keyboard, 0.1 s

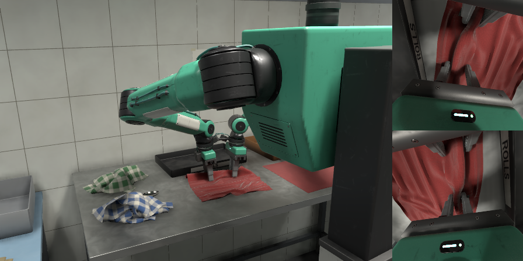R 142 547 1287, -9 99 -5, -29 2 96, 20. L 39 552 1269, 10 99 3, 28 0 -96, 39. Base. Camera 567, -1 27 96, 100 3 0

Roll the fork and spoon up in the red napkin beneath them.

R> x2 L> z2
